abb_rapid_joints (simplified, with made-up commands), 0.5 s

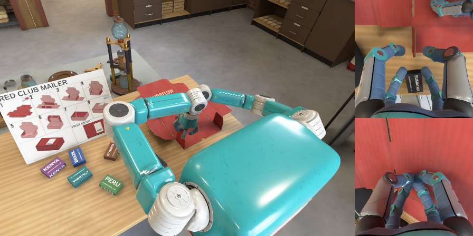R joints 51 36 -48 92 -100 69 7, 482 -71 14, 2 57 -82, -71 -57 -42, 0, tips 0 -7 122, 7 0 120, 0 5 121, -9 0 123. L joints 94 22 -77 104 -98 87 56, 377 -19 112, 17 0 -98, 70 -71 12, 40, tips 0 27 123, 27 0 123, 0 -26 123, -26 0 123. Torso joints 393. Base. Camera -119 420 861, 55 -43 -71, -55 -83 8
T_ROB_R: MoveAbsJ [51.3,36.2,-48.1,91.8,-99.8,69.0,6.5], v10, fine, tool0;
T_ROB_R: g_MoveTo 0.0;
T_ROB_R: Set_thumb [0.0,-7.1,121.9];
T_ROB_R: Set_index [6.6,0.0,120.2];
T_ROB_R: Set_middle [0.0,5.1,120.8];
T_ROB_R: Set_ring [-8.7,0.0,123.0];
T_ROB_L: MoveAbsJ [93.9,22.5,-76.9,104.2,-98.1,87.3,55.6], v10, fine, tool0;
T_ROB_L: g_MoveTo 39.5;
T_ROB_L: Set_thumb [0.0,26.7,123.1];
T_ROB_L: Set_index [26.9,0.0,123.4];
T_ROB_L: Set_middle [0.0,-26.2,122.9];
T_ROB_L: Set_ring [-26.4,0.0,123.4];
Set_torso [393.4];
Set_base [0.0,0.0,0.0];

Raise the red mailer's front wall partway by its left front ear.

T_ROB_R: MoveAbsJ [50.7,35.6,-48.8,90.6,-100.1,68.7,5.7], v20, fine, tool0;
T_ROB_R: Set_thumb [0.0,-4.7,120.4];
T_ROB_R: Set_index [5.4,0.0,120.5];
T_ROB_R: Set_middle [0.0,3.6,120.7];
T_ROB_R: Set_ring [-4.5,0.0,120.9];
T_ROB_L: MoveAbsJ [89.5,21.1,-81.3,103.6,-103.6,83.8,56.2], v150, fine, tool0;
T_ROB_L: Set_index [27.0,0.0,123.4];
T_ROB_L: Set_middle [0.0,-26.4,122.8];
T_ROB_L: Set_ring [-26.3,0.0,123.5];
